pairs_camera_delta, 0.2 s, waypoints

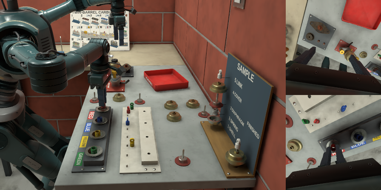R -151 25 1017, 0 91 42, -15 42 -90, 16. L -120 -273 1339, 0 91 41, 30 39 -87, 110. Base. Camera 504, 0 -91 -41

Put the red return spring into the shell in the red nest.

R: position x=-3 y=+6 z=+2 rotation rx=+0.0 ry=+0.0 rz=+0.1 grip=-7 | L: position x=+0 y=+0 z=+0 | base forward=+0 left=+0 turn_left=+0.0
